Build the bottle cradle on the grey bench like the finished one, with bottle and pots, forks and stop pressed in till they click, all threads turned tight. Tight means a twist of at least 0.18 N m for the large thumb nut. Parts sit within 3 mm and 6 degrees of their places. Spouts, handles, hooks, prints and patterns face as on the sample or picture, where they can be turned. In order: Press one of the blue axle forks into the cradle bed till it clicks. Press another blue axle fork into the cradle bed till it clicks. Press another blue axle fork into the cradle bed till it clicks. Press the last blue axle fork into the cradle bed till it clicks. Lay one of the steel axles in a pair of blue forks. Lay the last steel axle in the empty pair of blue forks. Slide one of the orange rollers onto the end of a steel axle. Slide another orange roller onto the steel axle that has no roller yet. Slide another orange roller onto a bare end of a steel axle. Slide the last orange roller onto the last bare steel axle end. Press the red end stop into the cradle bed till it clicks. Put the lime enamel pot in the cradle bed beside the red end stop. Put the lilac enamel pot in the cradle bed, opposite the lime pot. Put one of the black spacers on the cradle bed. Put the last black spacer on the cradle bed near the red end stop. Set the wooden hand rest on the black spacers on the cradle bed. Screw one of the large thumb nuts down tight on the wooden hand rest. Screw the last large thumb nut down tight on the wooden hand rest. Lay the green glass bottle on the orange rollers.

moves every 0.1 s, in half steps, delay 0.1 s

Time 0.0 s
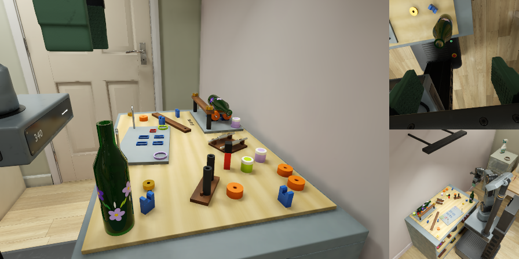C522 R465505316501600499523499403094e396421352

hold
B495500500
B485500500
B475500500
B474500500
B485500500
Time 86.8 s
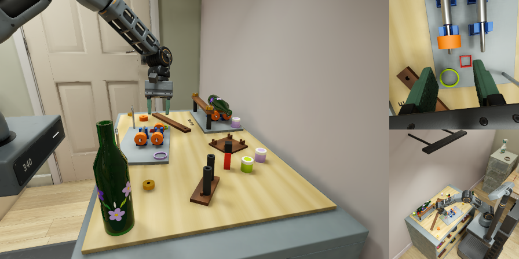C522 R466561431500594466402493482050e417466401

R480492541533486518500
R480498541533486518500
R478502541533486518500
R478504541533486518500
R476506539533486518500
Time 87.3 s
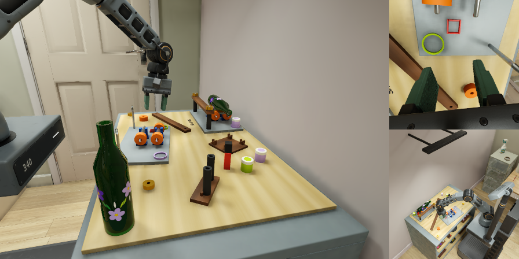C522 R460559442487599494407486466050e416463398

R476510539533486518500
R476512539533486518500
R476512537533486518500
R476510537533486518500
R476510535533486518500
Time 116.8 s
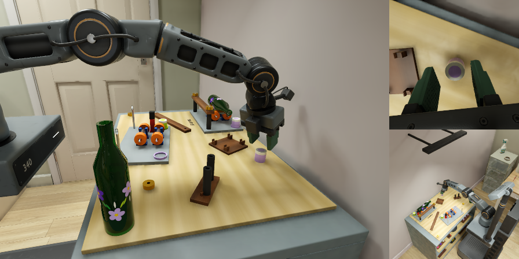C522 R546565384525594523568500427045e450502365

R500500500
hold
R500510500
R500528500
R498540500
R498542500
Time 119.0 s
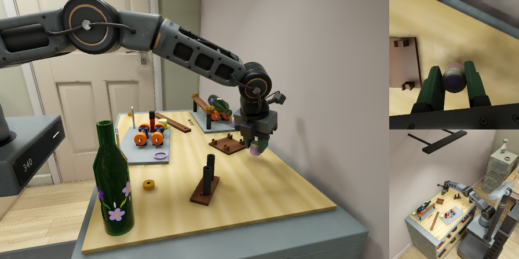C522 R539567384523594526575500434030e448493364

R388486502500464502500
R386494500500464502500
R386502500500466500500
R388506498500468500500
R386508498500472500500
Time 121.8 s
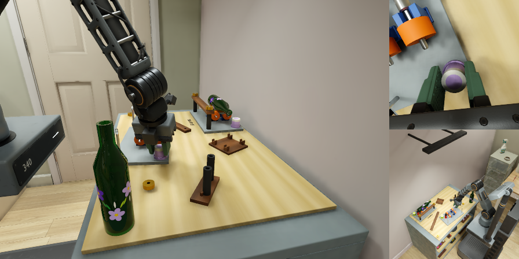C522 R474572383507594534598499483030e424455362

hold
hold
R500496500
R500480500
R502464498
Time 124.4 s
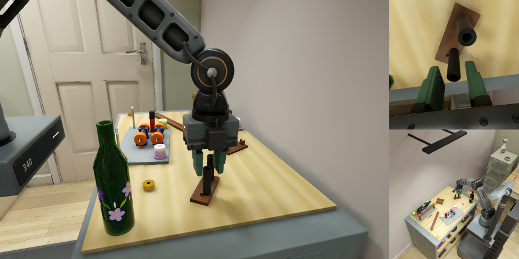C522 R504564344500600500597500523032e435467351

hold
hold
R502498500500500498481
hold
hold
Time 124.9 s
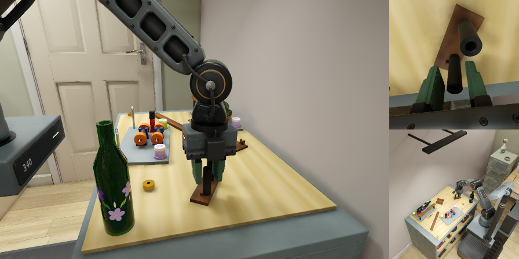C522 R504567344501600500597499523032e436468351

hold
hold
hold
R500496500
R500480502
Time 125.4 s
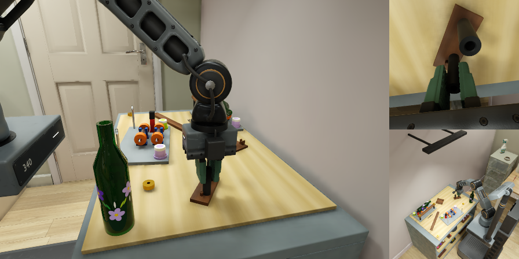C522 R504567344501600500597499523016e436468351

R494462504
R475444515500498500500
R451436527500496502500
R430438540500494502500
R417450549
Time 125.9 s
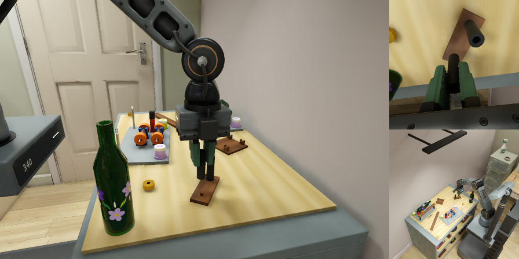C522 R500557347501600500597499524016e429460353

R409460553500496500500
R407466553500496500500
R405470555500496502500
R405476555500496502500
R403480558502494502500
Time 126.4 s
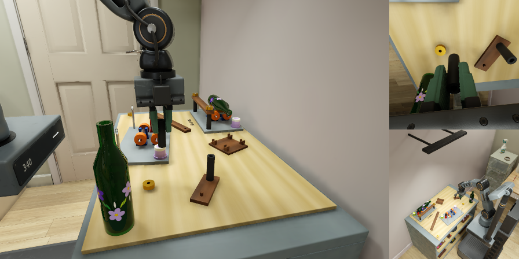C522 R477546360501600499596499528016e409445358

R403484558502494502500
R407490557500494502500
R415496555500494500500
R432502544
R452504531502496502500
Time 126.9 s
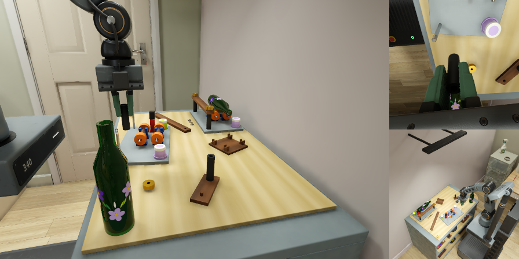C522 R451543376502600500594498533016e388438361

R475504517
hold
hold
hold
R500504500
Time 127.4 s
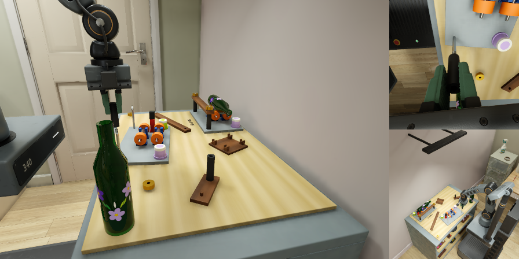C522 R446544379501600501594499534016e386437361

R500510500
R500514500
R500514500
R500520500
R500532500
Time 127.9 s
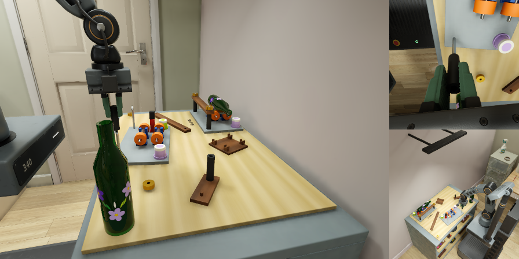C522 R446546380501600501594499534016e388438362

R500550500
R500564500
R500570500
R500570500
R500554500
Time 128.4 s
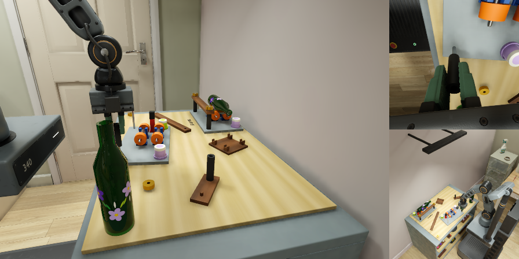C522 R447561380501600501594499534016e402443366

R500532500
R498514500
hold
hold
hold
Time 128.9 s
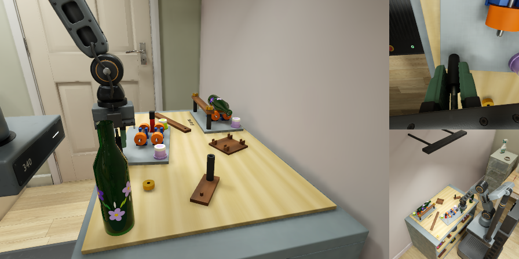C522 R447567380501600501594499534016e406444367

hold
R500500500
hold
hold
hold
R500500500500500500511
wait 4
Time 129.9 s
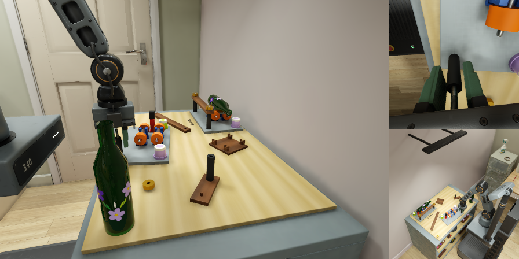C522 R447567380501600501594499534027e406444367

hold
R500496500
R500482500
R500466500
R500450498
R502440498
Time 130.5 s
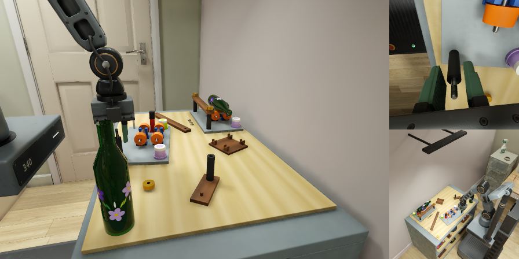C522 R447563380501600501594499534027e403443366

R518438491500498500500
R539446484500494500505
R569470474500492500500
R590492469500492500500
R602508464500492500500
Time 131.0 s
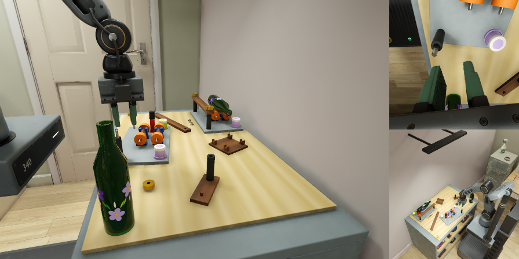C522 R457550375501600501592499538027e396440363

R602514464500494498500
R602518464500494498500
R604520464500494500500
R602520464500494500500
R600518464498494498500
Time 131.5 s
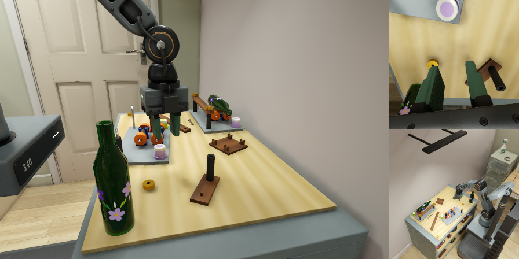C522 R483554366500600501590499544032e416449361

R596518466498496498500
R590516469498496500500
R571514474
R551508481500498498500
R528504490
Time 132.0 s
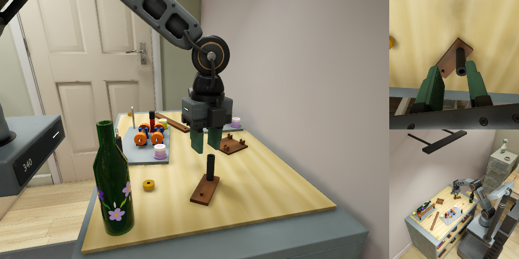C522 R505558357500600500588500547032e432463358

hold
hold
hold
hold
R500518502
R498536502
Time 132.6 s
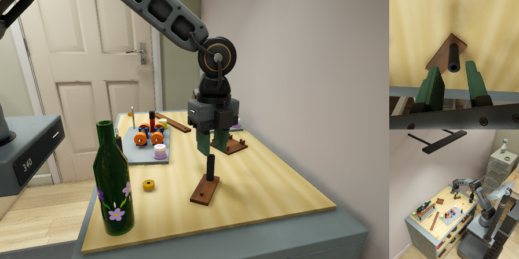C522 R507558357501600500588499547032e434465357

R498548500
R500542500
R500528500
hold
hold
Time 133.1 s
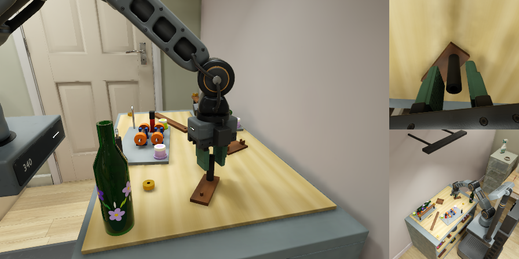C522 R507568357501600500588499547032e437470357

R500498500500500500481
hold
hold
hold
hold
hold
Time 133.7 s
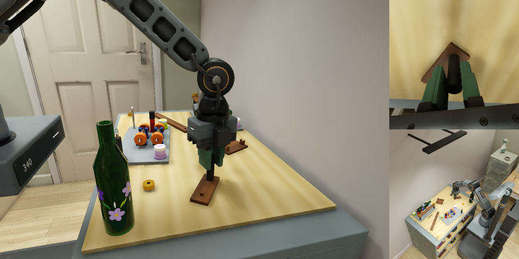C522 R507567357501600500588499547017e437469357

R500498500
R500482500500500500496
R496462504
R479446521500498500500
R460440542500496500500
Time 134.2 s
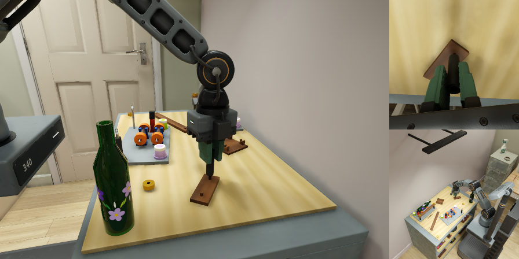C522 R506561359501600500588499548016e434465358

R443446559500496500500
R436456570500496502500
R430464578500496502500
R428470580
R426476580500498500500
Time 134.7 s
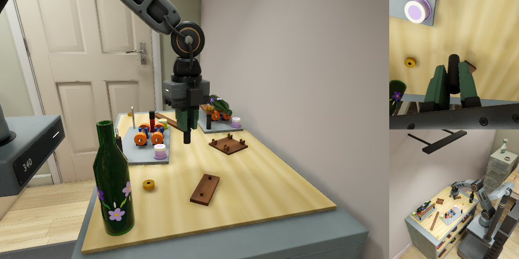C522 R491550375501600500586499550016e423454364

R427478582500496500500
R427480584
R429484584502496502500
R429486582
R429488584500496502500
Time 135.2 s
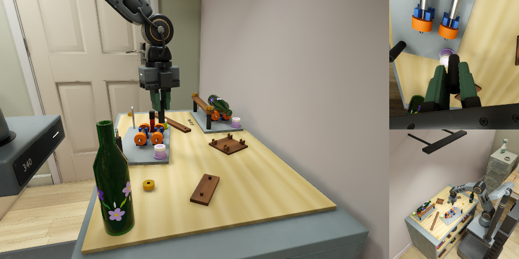C522 R472545396501600500585499553016e409446371

R431490586
R431492586500498500500
R431494586502496500500
R431498586
R437500586502496502500
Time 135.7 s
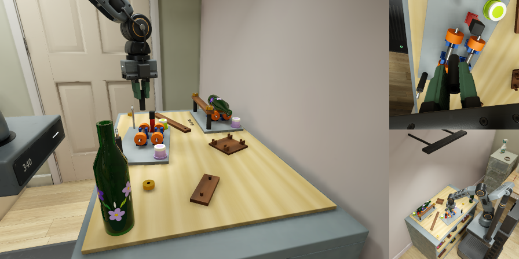C522 R454543419501600500583499555016e400444377

R442500579
R454502565500498500500
R467504546500498500500
R483502525
hold
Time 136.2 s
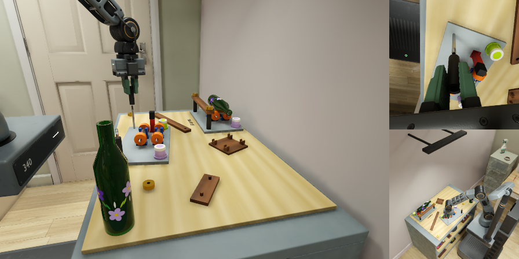C522 R442543435501600500582499557016e396444383

hold
hold
R500506500
R500510502
R500512502
R500514500
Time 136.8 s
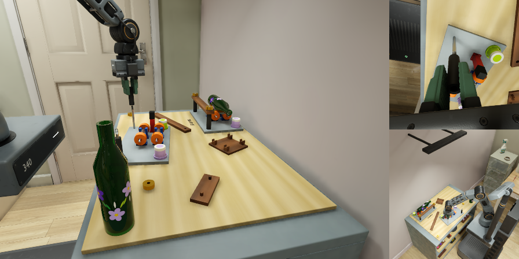C522 R442544436501600501582499557016e396445384

R500522498
R500532500
R500548500
R500564500
R502572500
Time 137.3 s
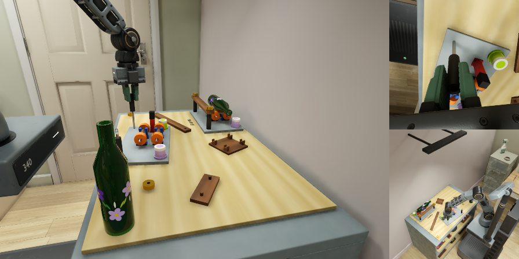C522 R442552436501600500582499557016e399447387

R500570500
R500554500
R500532500
R500514500
hold
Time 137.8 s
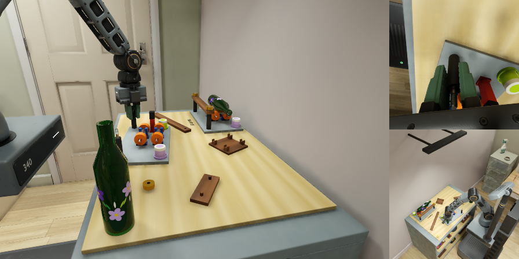C522 R442567436501600501582499557016e405453394

hold
R500502500500500500511
hold
hold
hold
hold
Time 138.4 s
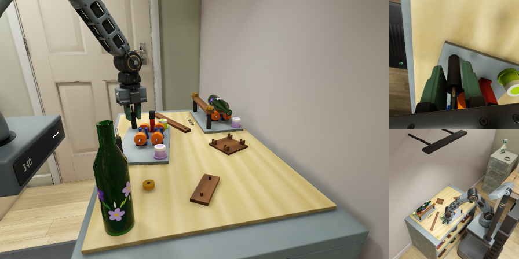C522 R442567436501600501582499557027e405454394

hold
R500494500
R500476500
R500458500
R500440500
R506434502
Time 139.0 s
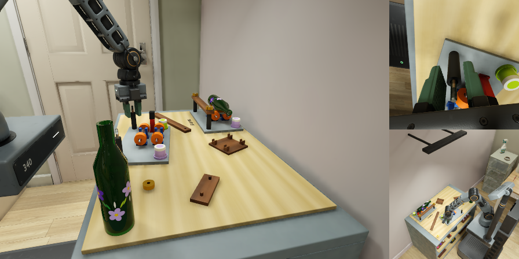C522 R442563436501600501582499557027e404452392

R527442514500498502500
R552458531498498502516
R571496546498496502500
R581530555
R582554559500496500500
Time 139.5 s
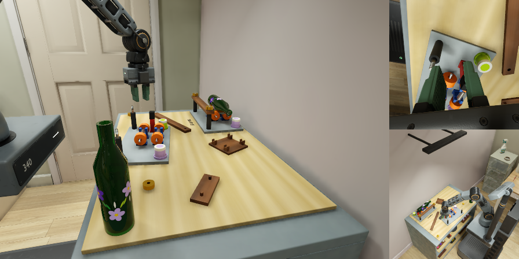C522 R451551442500600500581500559027e405452392

R576564560
R563572556502496498500
R553572553
R536562542502498498500
R522546529
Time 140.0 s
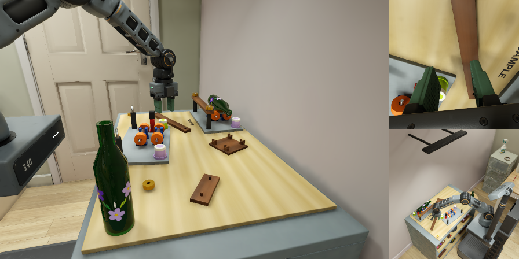C522 R470569458500600500579500561043e421477407

R509524516
R502508506
hold
hold
R500510498
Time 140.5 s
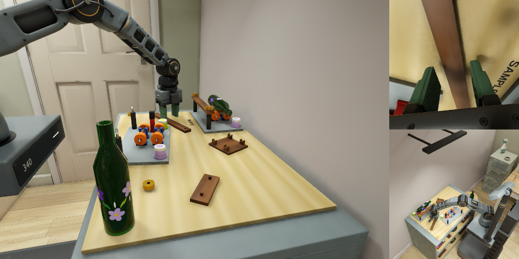C522 R472573460501600500579499561043e422480408

R500522498
R500528498
R500524500
R500516500
hold
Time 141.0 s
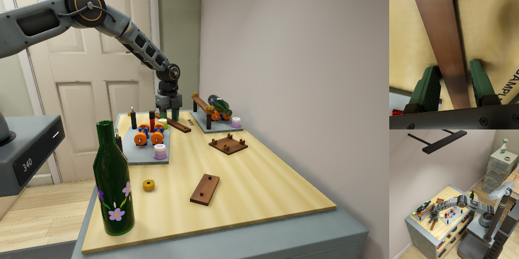C522 R472578460501600500579499561043e423482409

hold
R500498500500500500479
hold
R500500500
hold
hold
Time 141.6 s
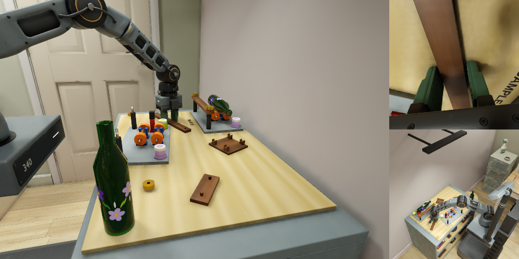C522 R472579460501600500579499561031e423483409

hold
R500496498
R500482496500500500494
R498462494
R493440482500504500500
R486424469500508500500
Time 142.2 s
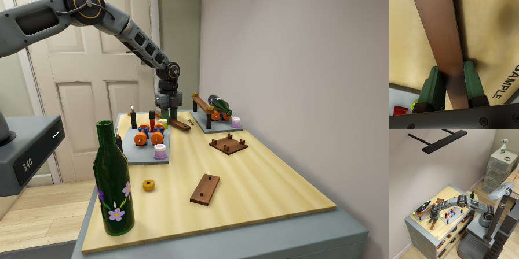C522 R472574459501600501579499561028e421477407

R477418451500516502500
R468422438500520502500
R462434424498526502500
R455448416498530502500
R453462413498532502500
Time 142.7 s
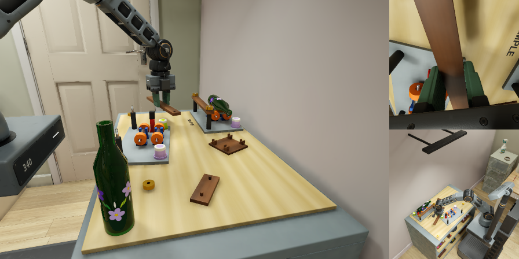C522 R465556446500600501587499549028e414461397

R451472409498532500500
R449484407498532500500
R449494405500530500500
R451504409500528500500
R457510416498524500500
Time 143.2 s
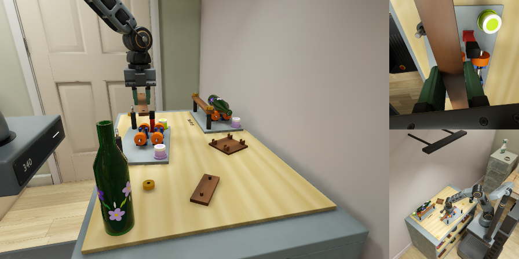C522 R452550423500600501597500523028e402446381

R466512434498518500500
R475510455500510500500
R487506475500506500500
hold
hold
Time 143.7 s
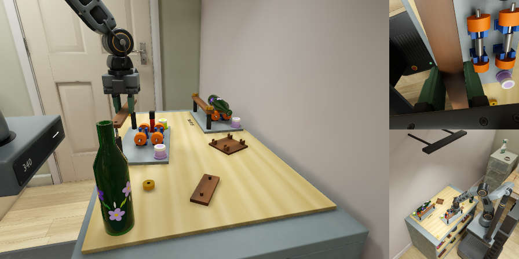C522 R444552408501600501600499509028e396442374

hold
R500506500
R500512500
R500514498
R502512498
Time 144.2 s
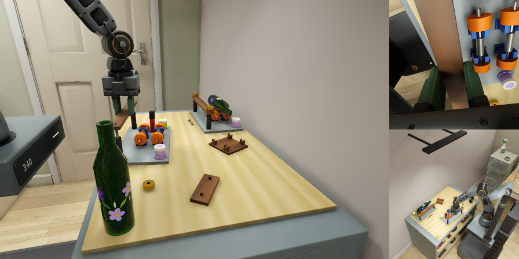C522 R444554408500600501600499509028e397442374

R500514500
R500518502
R500522500
R500522500
R500518500
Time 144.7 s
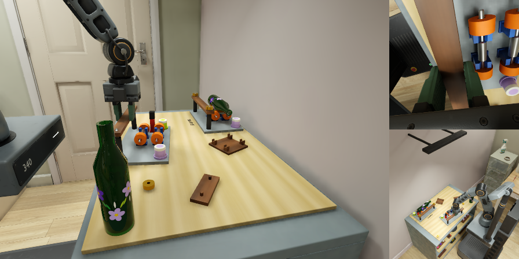C522 R444559408500600501600500509028e400444376

R500512500
hold
R500502500
hold
hold
R500502500500500500510
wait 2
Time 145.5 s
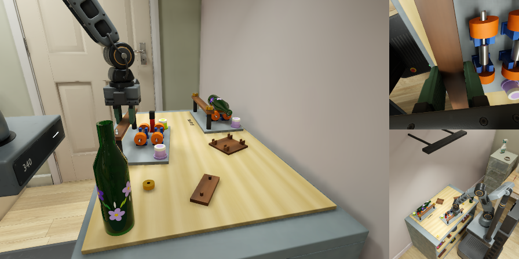C522 R444561408501600500600499509028e402444377

hold
hold
R500488500500498500500
R500472502500496500503
R499458510500486500500
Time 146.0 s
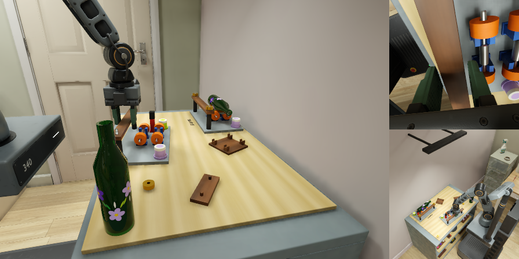C522 R444560408500600500600499509038e401444377

R495452524500476500500
R491456545500466502500
R486466563500462502500
R480480577500460502500
R477494587500460500500
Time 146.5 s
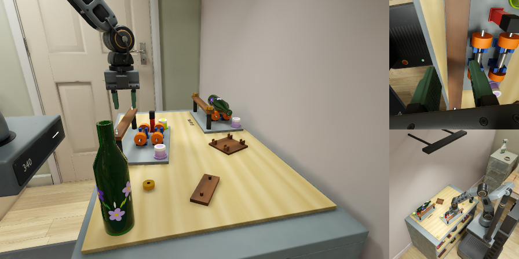C522 R442550416500600500595500531041e396442376

R475506594502462500500
R474516600502462502500
R474524602502462502500
R474530600502462500500
R474536598502460500500
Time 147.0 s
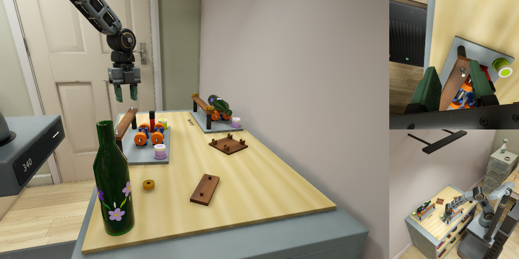C522 R436551441499600500578500562041e397447389

R475542598502460500500
R475548596502462500500
R475552594502462498500
R477552587502462498500
R480552579500464498500
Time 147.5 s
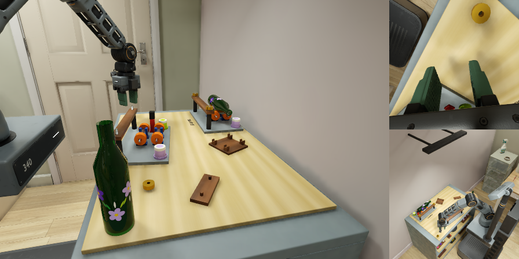C522 R429562466499600501552500585041e399460407

R484546565500468500500
R487536549502476500500
R494522528502486500500
R499510512
hold
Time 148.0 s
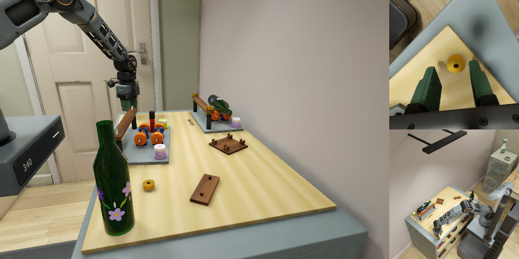C522 R425572482500600500529500596041e399473419

hold
R500502500
R500512500
R502524498
R502530498
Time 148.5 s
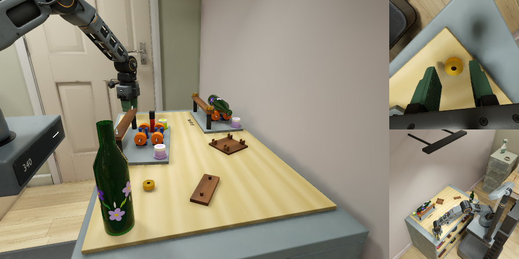C522 R426573482500600500529500596041e399474419

R500526500
R500518500
R500506500
hold
R500498500502500500479
